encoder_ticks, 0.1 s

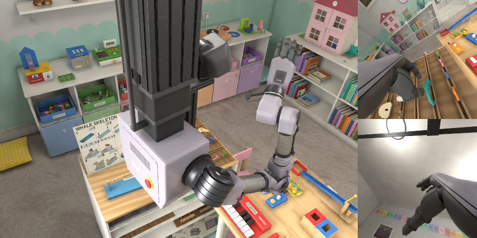R joints 57 6 132 -152 57 -170, 461 -76 909, 87 49 4, -2 -3 100, 96, tips 15 -12 123, 26 105 124, 5 106 125, -16 106 122, -40 102 103. L joints 1 8 91 4 -52 8, 497 334 108, 4 0 -100, -99 -11 -4, 13, tips 15 -27 124, 22 -66 125, 5 -43 74, -11 -40 66, -27 -38 59. Torso joints 633. Base. Camera -400 -594 1388, 48 60 -64, 79 -61 2
2701,2114,3548,321,2700,115,96,15,-12,123,26,105,124,5,106,125,-16,106,122,-40,102,103,2056,2141,3081,2090,1451,2137,13,15,-27,124,22,-66,125,5,-43,74,-11,-40,66,-27,-38,59,633,0,0,2048

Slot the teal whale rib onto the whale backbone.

2701,2114,3548,320,2700,115,96,15,-12,123,26,105,124,5,106,125,-16,106,122,-40,102,103,2055,2142,3077,2090,1456,2138,13,15,-27,124,22,-66,125,5,-43,74,-11,-40,66,-27,-38,59,633,0,0,2048
